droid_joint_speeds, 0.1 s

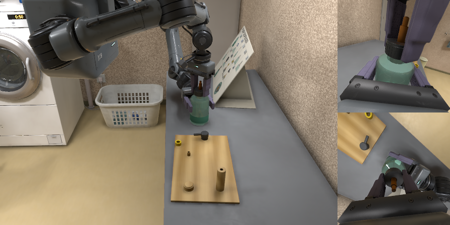R joints 109 -3 -108 93 -70 18 130, 415 76 939, 0 0 -100, -83 55 0, 46. L joints 64 56 -121 113 33 13 -124, 423 57 881, 40 -91 -7, -91 -40 0, 79. Torso joints 604. Base. Camera 486 -965 1454, -16 85 -51, 98 17 -2

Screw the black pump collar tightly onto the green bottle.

[0.04, -0.01, -0.04, 0.01, 0.05, 0.03, 1.97, 0.61, 0.00, 0.00, 0.00, 0.00, 0.00, 0.00, 0.00, 0.26, -0.001, 0.000, 0.000, 0.00]
